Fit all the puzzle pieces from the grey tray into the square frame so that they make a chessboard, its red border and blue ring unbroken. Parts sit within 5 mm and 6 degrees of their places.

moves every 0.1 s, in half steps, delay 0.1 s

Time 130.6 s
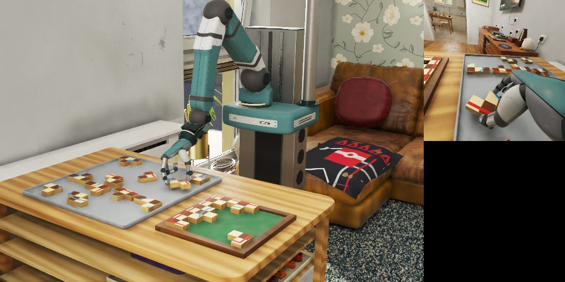C516 R473646647516587454406499466037t515510624i515580625m506544566e507519705

R578460427508468504500
R596476410503468500500
R604488404500470500500
R607494402499472498500
R610498402499472498500
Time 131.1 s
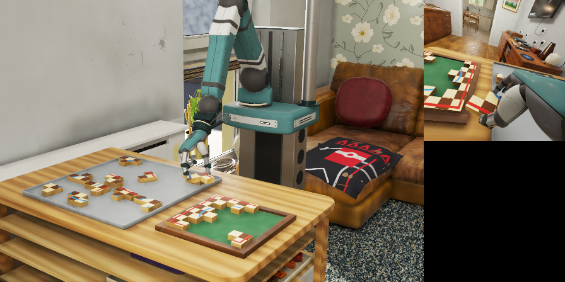C516 R492636630524591467419500442037t515510624i515580625m506544565e519514705

R608504404499472498500
R608508404499474498500
R607514405499476498500
R605520406499478498500
R589528422497482500500
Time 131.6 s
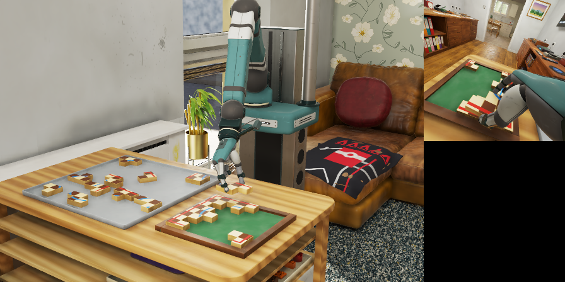C516 R518637606531591473435500424037t515510624i515580625m506544565e529520694

R564534445497486500500
R537530469
R516518488
R506508498500500500500
R500502500500500500500
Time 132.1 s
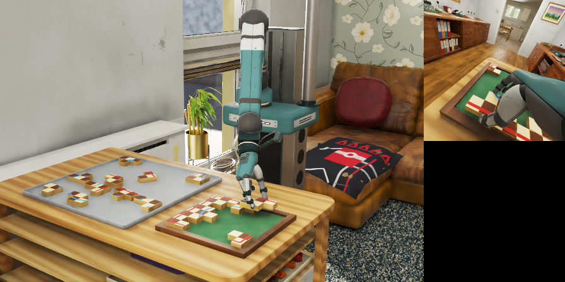C516 R533643593534591476443500418037t515510624i515580625m506544565e534528685

hold
R497502500499502498500
R497506500498504497500
R497510500498504497500
R499512498
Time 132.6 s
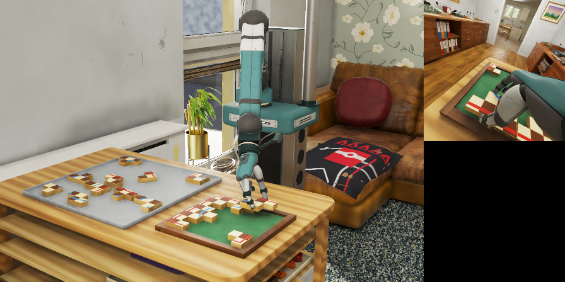C516 R532643593535590475442500419037t515510624i515580625m506544565e534528685

R499512498
R500514500t502506500m500501499
R498512501
R498508504
R498508504
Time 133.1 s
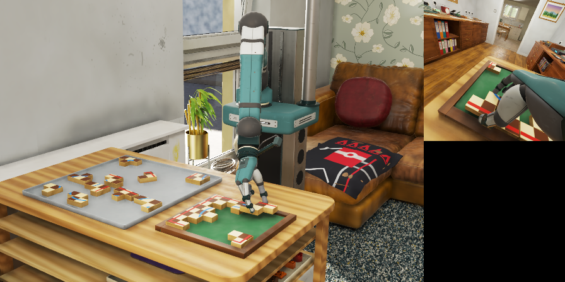C516 R532646593535590474441500419037t516509624i515580625m506544564e534530683

R498514501
R500516500
R501512502t499507500
hold
hold
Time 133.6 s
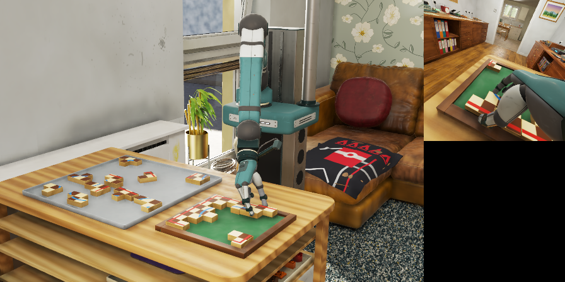C516 R532648593535590474441500419038t516509624i515580625m506545564e534531682

hold
Rt500503500i500497500
Rt501500500i500500501
Rt500498500i500502500
Rt500496500i500504500
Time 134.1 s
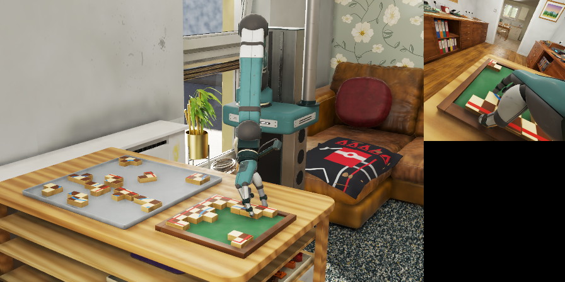C516 R532648594535590474441500419039t516509624i515581626m506545564e534532682

Rt500495500
Rt500498500i500505500m500499502
Rm500499505
Rt500501500m500499507
R501490502m500500506
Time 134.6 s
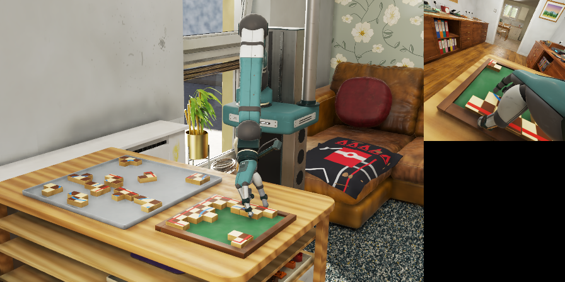C516 R532648594535590474441500419045t516505624i515587626m506543568e534532682

R501470502m500500505
R488456511501502502500
R465456530502504503500
R440464550502508503500
R421474568503510505500
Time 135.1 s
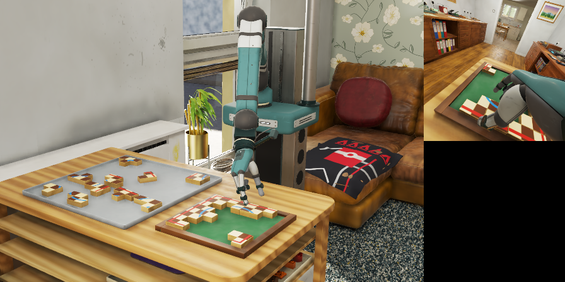C516 R528640598533591474439500420044t516506624i515587626m506543574e533526687

R409482579506512505500
R404488583506514505500
R401494582506516505500
R401498582506516505500t500501500
R401500582507516507500
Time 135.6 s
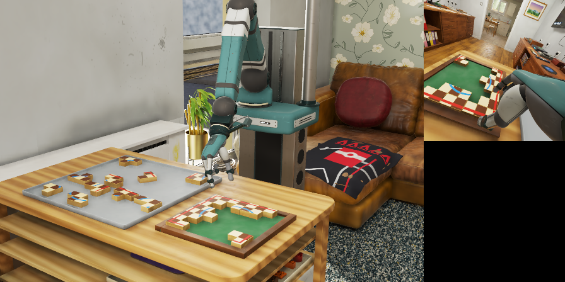C516 R504636617526593474430500429044t516506624i515587626m506543574e525516699

R400500583507516507500
R400502583506518505500
R398504585506518505500
R400508583508518504500
R398510585508520504500
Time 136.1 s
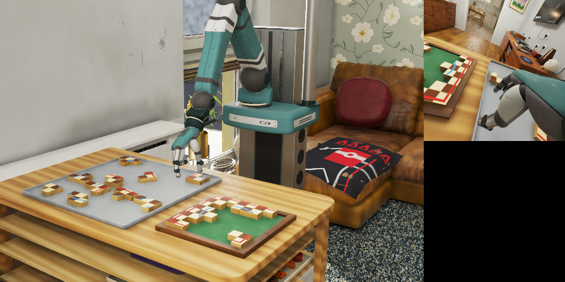C516 R480636638517596476420500440044t516506624i515587626m506543574e516512708

R398512585508520504500
R398514585506518505500
R401520582506518505500
R405526580508518504500
R421532568507514503500
